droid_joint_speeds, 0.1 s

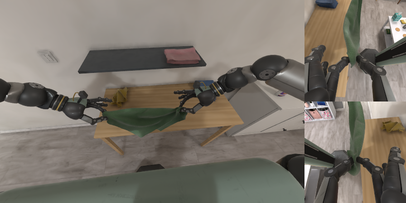R joints 74 81 -67 131 -59 30 150, 392 -185 356, 0 70 -71, 100 0 0, 1, tips 0 -10 146, 23 88 141, 0 9 148, -23 78 145. L joints 112 83 -108 133 -52 31 152, 384 187 356, 0 -70 -71, -100 -1 1, 0, tips 0 10 146, 23 -78 145, 0 -8 148, -23 -78 145. Torso joints 825. Base. Head -6 52. Camera 128 -8 765, 61 -6 -79, -10 -99 0

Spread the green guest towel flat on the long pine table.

[0.01, -0.05, 0.00, 0.00, -0.02, -0.03, 0.03, 1.00, 0.000, 0.000, 0.000, 0.000, 0.000, 0.000, 0.000, 0.000, 0.000, 0.000, 0.000, 0.000, -0.01, 0.01, -0.01, -0.04, -0.01, 0.03, -0.05, 1.00, 0.000, 0.000, 0.000, 0.000, 0.000, 0.000, 0.000, 0.000, 0.000, 0.000, 0.000, 0.000, 0.000, 0.008, -0.241, 0.02, 0.00, 0.00]
